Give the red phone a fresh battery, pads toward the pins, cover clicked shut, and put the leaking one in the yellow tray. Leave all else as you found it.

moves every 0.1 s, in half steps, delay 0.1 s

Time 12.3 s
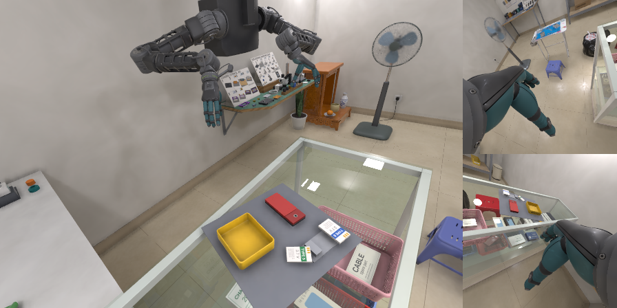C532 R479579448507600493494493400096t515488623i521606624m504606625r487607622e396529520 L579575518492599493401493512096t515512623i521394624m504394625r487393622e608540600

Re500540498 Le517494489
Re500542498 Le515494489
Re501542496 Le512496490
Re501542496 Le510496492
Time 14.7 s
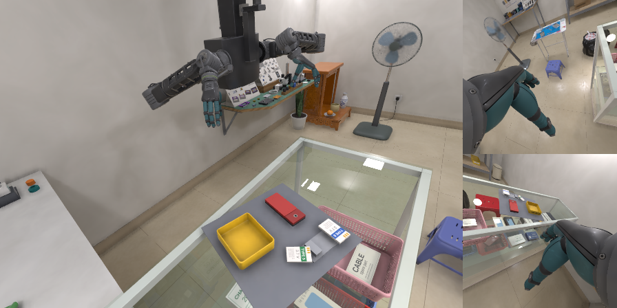C532 R479580447507600493493493400096t515488623i521606624m504606625r487607622e400571509 L579575518492599493401493512096t515512623i521394624m504394625r487393622e614541595

hold
Re501508496 Le500502502
hold
hold
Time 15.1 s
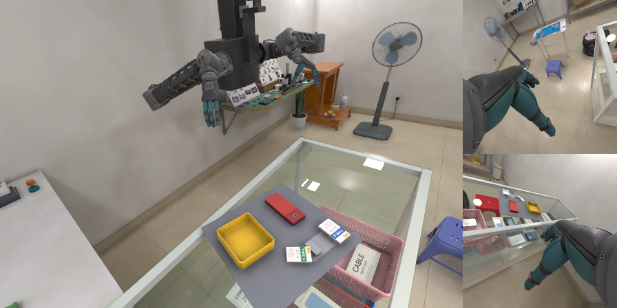C532 R479580447507600493494493400096t515488623i521606624m504606625r487607622e401572509 L579575518492599493401493512096t515512623i521394624m504394625r487393622e614541595

hold
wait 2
Lt514491502i501494498m500497500
Lt545465498i502482491m500486497r499494498
Lt559434481i504473484m500477494r498484493
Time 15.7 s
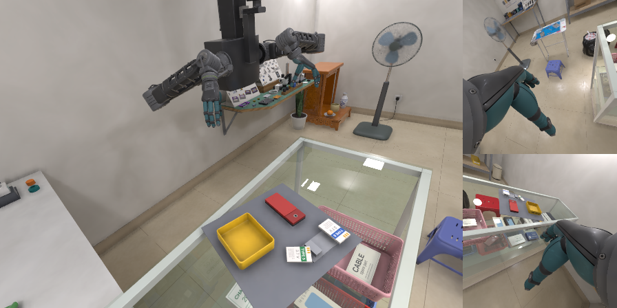C532 R479580447506600493494493400096t515488623i521606624m504606625r487607622e401572508 L579575518492599493401493512096t518510624i521393624m504393625r487393622e614541595

Lt541414461i504470477m500466485r496469483
Lt501419454i503481483m500472484r497476485
Lt479448469i502490490m501479484r497481484
Lt481477487
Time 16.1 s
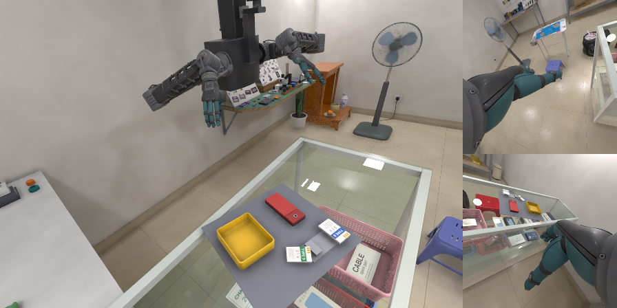C532 R479580447506600493494493400096t515488623i521606624m504606625r487607622e401572508 L579575518492599493401493512056t581434597i525365606m504362615r484368610e614541595

Lt493497500i498506505m500502502r499495495
Lt496511509i491534522m499535520r500519514
Lt489526513i490566525m499585511r503565520
Lt478538508i495573513m501595474r507596489
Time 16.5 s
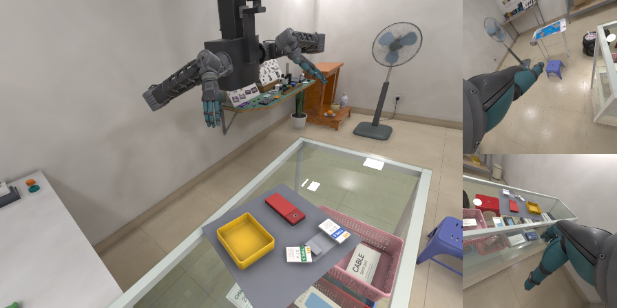C532 R479580447506600493494493400096t515488623i521606624m504606625r487607622e401572508 L579575518492599493401493512021t559402580i522373613m504359613r482361603e614541595

Lt468544495i500553500m503566450r507577453
Li501524496r505536453
Lt486517495m501504484
Lt492506497i500501500r500501493
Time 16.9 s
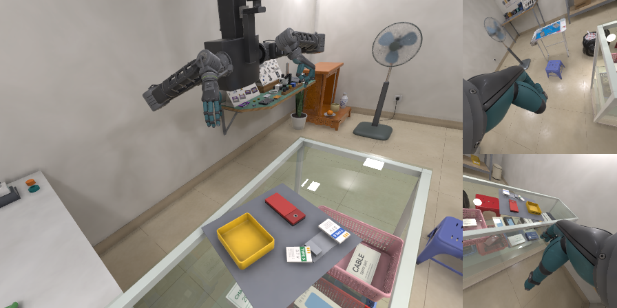C532 R479580447506600493494493400096t515488623i521606624m504606625r487607622e401572508 L579575518492599493401493512000t530449584i517451625m506456578r490459575e614541595

Lt496502498m500500499r500500495
Ri499500500m500495500r500499500 Lt497501498
Ri497500500m500471496r500482501 Li500501500
Ri495500500m501447477r501452490
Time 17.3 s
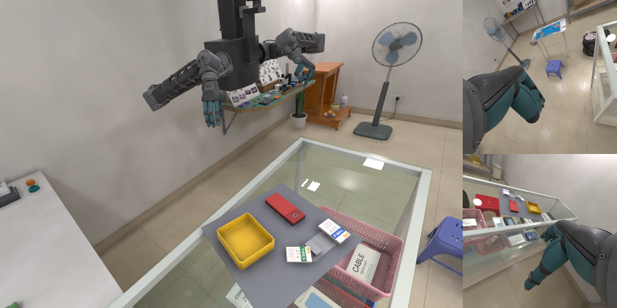C532 R479580447506600493494493400096t515488623i521606624m504606625r487607622e401572508 L579575518492599493401493512000t522455581i517452625m506456575r490460567e614541595

Rm502448460r502438461
Ri497500500m502470456r502457449
Rm501490472
Rr501498481
